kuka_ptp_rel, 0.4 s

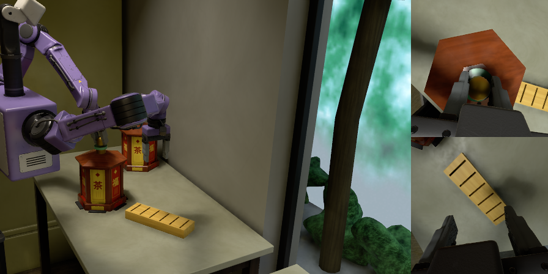R joints 137 56 45 114 -41 -92 -7, 459 -259 265, 0 1 -100, 99 -17 0, 70. L joints 155 -4 57 119 -37 -64 136, 368 -7 273, 36 18 -92, 46 -89 1, 30. Torso joints 803. Base. Camera -452 -1529 885, 64 70 -32, 75 -66 5

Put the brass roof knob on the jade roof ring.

R: PTP_REL {A1 0.14, A2 0.13, A3 -0.02, A4 0.04, A5 0.09, A6 -0.14, A7 -0.01}
L: PTP_REL {A1 -2.76, A2 6.19, A3 1.10, A4 4.35, A5 -9.92, A6 3.50, A7 -11.58}
L: GRIP(26.0)
